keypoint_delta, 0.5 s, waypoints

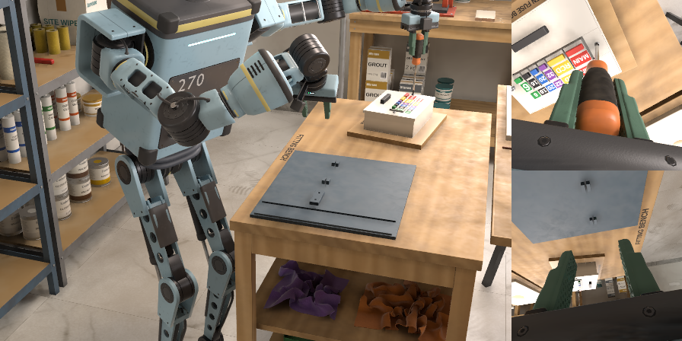R 143 577 1557, 14 83 54, -97 0 25, 44. L 518 592 2159, 0 100 0, 94 0 35, 29. Base. Camera 1678, 0 43 90, 100 1 0

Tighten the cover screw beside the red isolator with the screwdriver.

R500500500499500500499500500 L498504501472500471529500525 B500500500
